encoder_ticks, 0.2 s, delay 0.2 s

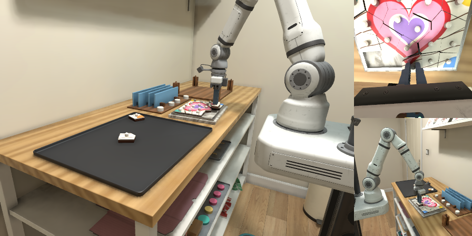R joints 27 21 129 0 30 -36, 412 -178 943, 0 0 -100, 15 -99 0, 11. Torso joints 538. Base. Camera 107 847 1200, 42 -85 -31, -89 -45 4
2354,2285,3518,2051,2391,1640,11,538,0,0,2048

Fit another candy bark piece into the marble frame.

2354,2309,3523,2051,2363,1640,0,538,0,0,2048
